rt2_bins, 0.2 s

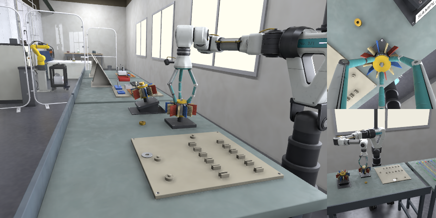R 434 -332 960, 0 0 -100, -98 -19 0, 51, tips 0 -30 198, 27 17 198, -29 17 199. Base. Camera 911 566 1179, -39 -89 -25, -92 39 4

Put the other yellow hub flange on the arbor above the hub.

0 128 128 127 128 128 128 203 128 128 128 128 128 128 128 128 128 128 128 128
